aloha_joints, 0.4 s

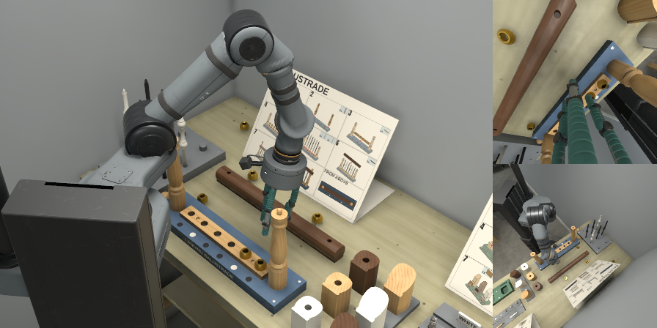R joints 19 54 41 123 -13 31 -25, 277 -305 964, -9 15 -98, -78 -62 -3, 45. Torso joints 895. Base. Camera -885 -385 2083, 78 9 -63, 11 -99 -1
[0.325, 0.942, 0.709, 2.138, -0.222, 0.545, -0.432, 0.35, 0.895, 0.000, 0.000, 0.000]

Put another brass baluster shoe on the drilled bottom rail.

[0.423, 0.664, 0.888, 1.711, -0.274, 0.845, -0.467, 0.35, 0.895, 0.000, 0.000, 0.000]
